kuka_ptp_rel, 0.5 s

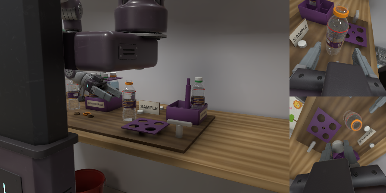R joints -32 15 22 118 -2 24 -104, 343 -27 254, 0 -1 -100, 67 74 0, 30. L joints 24 53 46 88 -103 -64 -9, 352 102 119, 12 -90 -41, -99 -14 1, 80. Torso joints 810. Base. Camera -447 -482 315, 86 47 -20, 48 -88 0

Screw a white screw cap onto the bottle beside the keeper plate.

R: PTP_REL {A1 -4.73, A2 6.50, A3 -1.21, A4 -7.97, A5 0.34, A6 2.61, A7 -39.55}
R: GRIP(23.6)
L: PTP_REL {A1 0.00, A2 -0.03, A3 0.04, A4 0.03, A5 0.02, A6 0.01, A7 -0.06}
